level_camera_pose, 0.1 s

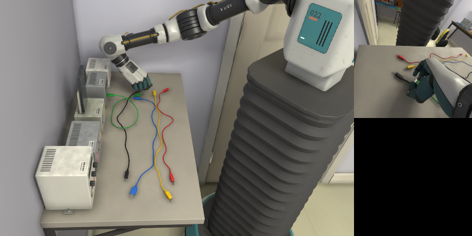R -81 762 1068, 15 96 23, 83 0 -55, 9, tips 18 30 106, 18 64 108, 6 44 74, -10 40 66, -21 39 60. Base. Camera 786, 6 65 76, 100 -9 0
R480691517515596523583500445009t500500500i500500500m500500500r500500500l500500500 B500500500

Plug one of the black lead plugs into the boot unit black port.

R481692519516597520578500438009i500499500l501500499
